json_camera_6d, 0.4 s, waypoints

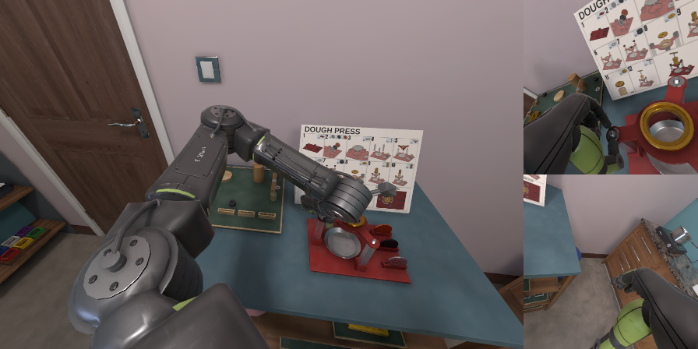R 497 291 151, 0 79 62, 78 -39 50, 96, tips 15 -12 123, 21 106 124, 4 106 125, -13 107 122, -28 104 102. L 169 121 564, 12 74 66, 21 63 -75, 11, tips 18 -28 107, 18 -63 108, 6 -44 68, -10 -42 60, -22 -40 54. Base. Head 51 38. Camera 574, 0 -79 -62
{"right": {"position": [0.497, 0.291, 0.151], "rotation": [-0.632, -0.479, 0.610, 0.775, -0.390, 0.497], "gripper": 0.096, "thumb": [0.015, -0.012, 0.123], "index": [0.021, 0.106, 0.124], "middle": [0.004, 0.106, 0.125], "ring": [-0.013, 0.107, 0.122], "little": [-0.028, 0.104, 0.102]}, "left": {"position": [0.169, 0.121, 0.564], "rotation": [0.970, -0.230, 0.075, 0.207, 0.630, -0.748], "gripper": 0.011, "thumb": [0.018, -0.028, 0.107], "index": [0.018, -0.063, 0.108], "middle": [0.006, -0.044, 0.068], "ring": [-0.010, -0.042, 0.060], "little": [-0.022, -0.040, 0.054]}, "base": [0.000, 0.000, 0.000], "head": [0.886, 0.665]}

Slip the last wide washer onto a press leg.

{"right": {"position": [0.497, 0.291, 0.151], "rotation": [-0.632, -0.478, 0.610, 0.775, -0.391, 0.497], "gripper": 0.096, "thumb": [0.015, -0.012, 0.123], "index": [0.021, 0.106, 0.124], "middle": [0.004, 0.106, 0.125], "ring": [-0.013, 0.107, 0.122], "little": [-0.028, 0.104, 0.102]}, "left": {"position": [0.170, 0.113, 0.558], "rotation": [0.970, -0.230, 0.075, 0.208, 0.630, -0.748], "gripper": 0.015, "thumb": [0.017, -0.025, 0.107], "index": [0.017, -0.068, 0.108], "middle": [0.006, -0.044, 0.073], "ring": [-0.010, -0.042, 0.062], "little": [-0.021, -0.039, 0.058]}, "base": [0.001, 0.000, -0.001], "head": [0.886, 0.665]}
